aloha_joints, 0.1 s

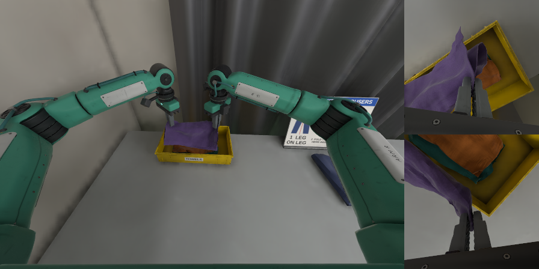R joints 91 22 -81 87 -90 100 21, 624 -64 250, 0 -1 -100, 69 -73 0, 7. L joints 92 31 -82 90 91 -99 12, 636 142 251, 0 0 -100, 73 69 0, 4. Torso joints 632. Base. Head 0 42. Camera 140 0 630, 74 0 -67, 0 -100 0
[1.598, 0.549, -1.430, 1.563, 1.589, -1.726, 0.202, 0.03, 1.581, 0.392, -1.409, 1.526, -1.573, 1.744, 0.375, 0.07, 0.632, 0.000, 0.000, 0.000, -0.001, 0.733]

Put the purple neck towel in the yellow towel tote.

[1.593, 0.541, -1.433, 1.535, 1.579, -1.720, 0.181, 0.02, 1.580, 0.377, -1.413, 1.490, -1.581, 1.739, 0.354, 0.07, 0.632, 0.000, 0.000, 0.000, -0.002, 0.733]
